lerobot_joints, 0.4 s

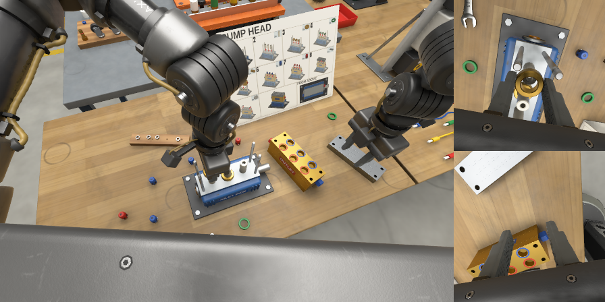R joints 110 48 -121 132 -69 0 58, 398 -311 141, 0 0 -100, -92 -39 0, 44. L joints 107 -1 -109 129 -67 6 150, 333 55 144, -3 8 -100, 92 39 0, 34. Torso joints 743. Base. Head 3 60. Camera 117 3 621, 50 2 -87, 5 -100 0
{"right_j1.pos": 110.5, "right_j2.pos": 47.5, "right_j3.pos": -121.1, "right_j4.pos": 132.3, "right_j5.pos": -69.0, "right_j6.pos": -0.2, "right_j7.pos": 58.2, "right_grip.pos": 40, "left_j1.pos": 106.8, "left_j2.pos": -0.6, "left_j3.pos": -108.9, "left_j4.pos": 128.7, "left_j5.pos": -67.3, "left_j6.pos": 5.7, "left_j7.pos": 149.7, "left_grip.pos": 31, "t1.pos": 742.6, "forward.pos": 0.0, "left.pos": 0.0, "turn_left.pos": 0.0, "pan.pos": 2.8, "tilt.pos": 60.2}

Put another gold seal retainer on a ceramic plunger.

{"right_j1.pos": 110.5, "right_j2.pos": 47.5, "right_j3.pos": -121.1, "right_j4.pos": 132.3, "right_j5.pos": -69.0, "right_j6.pos": -0.2, "right_j7.pos": 58.2, "right_grip.pos": 40, "left_j1.pos": 105.9, "left_j2.pos": -0.9, "left_j3.pos": -109.5, "left_j4.pos": 128.3, "left_j5.pos": -67.3, "left_j6.pos": 4.9, "left_j7.pos": 149.3, "left_grip.pos": 0, "t1.pos": 742.6, "forward.pos": -0.1, "left.pos": 0.0, "turn_left.pos": 0.0, "pan.pos": 2.8, "tilt.pos": 60.2}
